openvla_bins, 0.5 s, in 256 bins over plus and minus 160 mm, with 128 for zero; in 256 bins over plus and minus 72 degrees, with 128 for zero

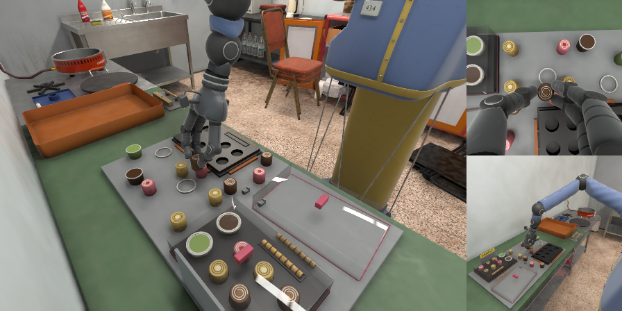R -91 -1 639, -27 88 40, -58 -48 66, 24, tips 0 -24 177, 15 22 178, -15 24 178. Camera 490, -2 -80 -60

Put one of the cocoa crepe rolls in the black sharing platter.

188 84 187 126 74 88 16 128 128 128 128 128 128 128 128 128
